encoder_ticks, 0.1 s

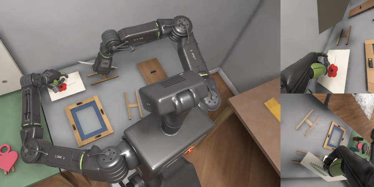R joints 110 19 -96 94 -75 73 102, 482 3 1000, 64 -8 -76, -63 52 -58, 0, tips 15 39 124, 21 50 126, 5 51 124, -12 50 121, -28 48 109. L joints 64 42 -55 75 88 -66 -35, 590 210 864, 4 -4 -100, -54 84 -5, 0, tips 33 -78 95, 29 -110 121, 5 -40 64, -10 -38 58, -22 -37 55. Torso joints 352. Base. Camera -121 298 1908, 36 -34 -87, -58 -81 8
3298,2259,957,3117,1194,2882,3214,0,15,39,124,21,50,126,5,51,124,-12,50,121,-28,48,109,2772,2524,1424,2905,3048,1295,1655,0,33,-78,95,29,-110,121,5,-40,64,-10,-38,58,-22,-37,55,352,0,0,2048

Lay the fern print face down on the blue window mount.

3264,2290,1010,3123,1265,2831,3286,0,17,54,118,20,40,122,5,49,123,-12,48,121,-28,48,109,2772,2524,1424,2905,3047,1295,1656,0,32,-78,95,29,-110,121,5,-40,64,-10,-38,58,-22,-38,55,352,0,0,2048
